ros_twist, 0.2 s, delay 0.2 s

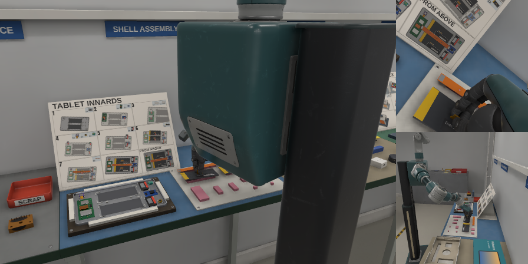R 467 -211 32, 0 1 -100, 96 -29 0, 0, tips 15 41 124, 24 53 126, 6 53 125, -10 40 62, -21 39 56. Base. Camera -290 382 530, 74 -57 -35, -61 -79 0

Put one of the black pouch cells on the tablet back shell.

twist: {linear: {x: 0.023, y: 0.105, z: 0.066}, angular: {x: -0.03, y: -0.02, z: 0.00}}
gripper: {position: 0.000}
thumb: {thumb_x: 0.000, thumb_y: 0.000, thumb_z: 0.000}
index: {index_x: 0.000, index_y: 0.000, index_z: 0.000}
middle: {middle_x: 0.000, middle_y: 0.000, middle_z: 0.000}
ring: {ring_x: 0.000, ring_y: -0.001, ring_z: -0.009}
little: {little_x: -0.002, little_y: 0.005, little_z: -0.007}
cmd_vel: {linear: {x: 0.000, y: 0.000}, angular: {z: 0.00}}
